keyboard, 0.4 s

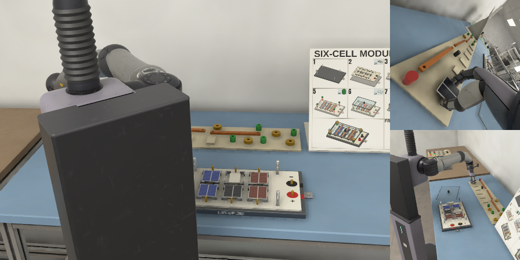R -338 672 1334, 2 100 -1, 99 -2 -16, 41, tips 13 12 105, 20 65 106, 5 65 105, -8 34 51. Base. Camera 694, -2 45 89, 100 5 0

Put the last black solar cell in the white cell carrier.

> r23 x15
